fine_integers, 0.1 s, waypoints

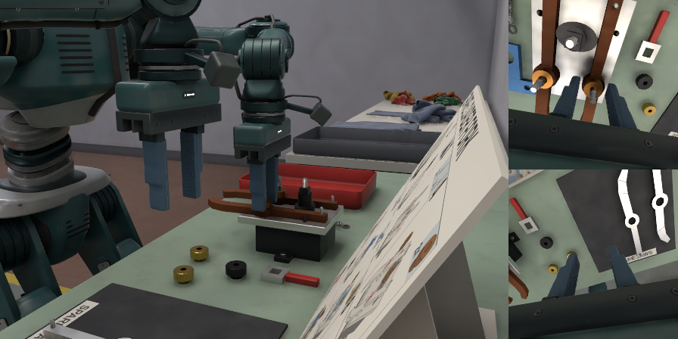R 453 -267 152, -1 0 -100, -16 -99 0, 41. L 465 -45 81, 0 0 -100, 0 -100 0, 36. Base. Camera 727 -672 294, -40 89 -24, 91 40 -2
45336,-26741,15207,31294,-2477,-126,4085,46513,-4468,8107,-31415,73,36,3623,0,0,0

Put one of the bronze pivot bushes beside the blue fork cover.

45315,-26659,15201,31364,-2366,-58,4085,46522,-4465,8144,-31424,64,48,1455,-58,-51,1
